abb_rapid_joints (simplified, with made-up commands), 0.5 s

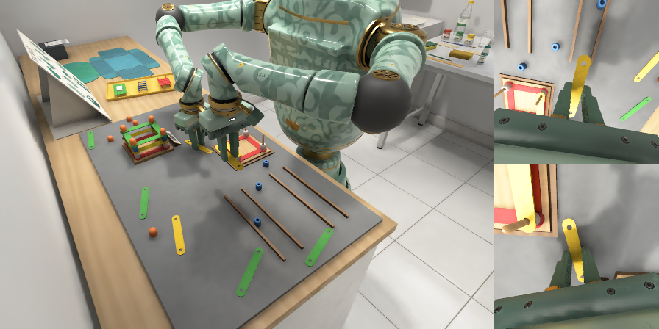R joints 102 28 -109 107 -118 86 -53, 452 -103 23, 0 0 -100, 96 28 0, 17. L joints 103 33 -91 106 128 -109 16, 472 119 127, 0 -1 -100, 100 -2 0, 17. Torso joints 280. Base. Camera 757 610 550, -44 -64 -63, -82 58 -2
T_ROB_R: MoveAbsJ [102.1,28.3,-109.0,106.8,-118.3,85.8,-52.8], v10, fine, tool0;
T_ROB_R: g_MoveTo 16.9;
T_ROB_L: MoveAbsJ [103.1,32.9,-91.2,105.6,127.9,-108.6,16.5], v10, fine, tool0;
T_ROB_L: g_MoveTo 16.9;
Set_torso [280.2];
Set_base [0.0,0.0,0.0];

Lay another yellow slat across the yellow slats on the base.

T_ROB_R: MoveAbsJ [110.4,33.2,-106.3,109.9,-112.6,92.1,-57.1], v150, fine, tool0;
T_ROB_R: g_MoveTo 9.0;
T_ROB_L: MoveAbsJ [104.7,29.3,-92.9,109.3,127.8,-106.7,24.7], v80, fine, tool0;
T_ROB_L: g_MoveTo 9.0;
